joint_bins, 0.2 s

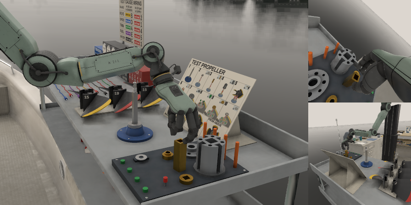R joints 7 32 71 -30 -82 56, 732 -174 1027, -1 1 -100, 43 -90 -1, 46, tips 20 23 149, 30 88 150, 8 88 150, -13 48 80. Torso joints 832. Base. Camera 424 -1087 1466, 22 92 -33, 97 -23 1

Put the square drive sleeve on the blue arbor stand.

128 129 117 127 136 134 102 128 128 128 128 128 128 128 128 128 128 128 128 128 128 128 128
